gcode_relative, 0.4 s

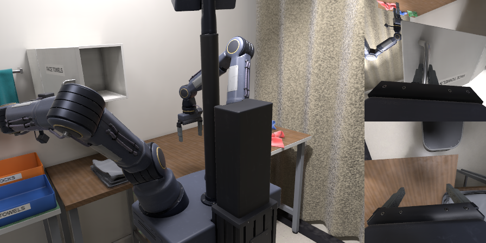R 393 -226 203, 0 0 -100, -1 100 0, 110. L 337 322 482, 56 -83 -1, 83 56 1, 12. Base. Camera -656 548 665, 79 -55 -28, -58 -81 -6

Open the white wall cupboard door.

T2 G91 G1 X0.2 Y36.9 Z0.1 A0.3 B0.3 C-5.2 S0.0
